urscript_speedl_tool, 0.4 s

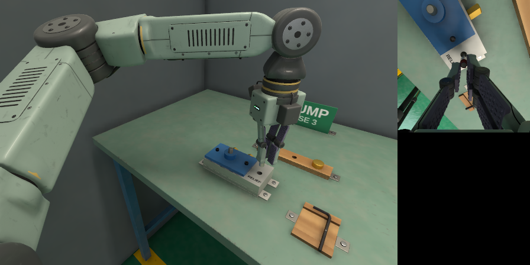R 149 274 353, 0 100 0, 95 0 32, 9. Camera 373, 0 52 85, 100 1 0

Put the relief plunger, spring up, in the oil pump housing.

speedl(in_tool([0.001, -0.001, 0.033, 0.00, 0.00, 0.00]), a=5)
rq_move(255)
